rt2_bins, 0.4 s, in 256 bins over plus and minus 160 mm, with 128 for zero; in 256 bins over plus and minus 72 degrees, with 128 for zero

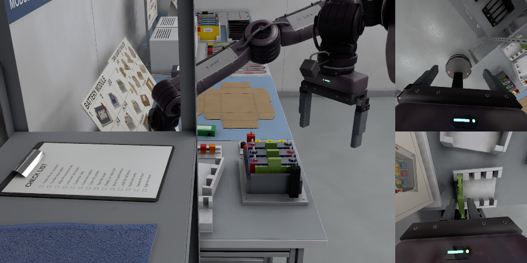R 579 -478 118, 0 0 -100, -77 64 0, 28. L 513 -5 437, 0 0 -100, 0 -100 0, 110. Base. Camera 1227 492 829, -56 -71 -42, -78 62 -2

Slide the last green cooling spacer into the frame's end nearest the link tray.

0 128 128 127 128 128 128 191 128 128 128 128 128 128 0 128 128 128
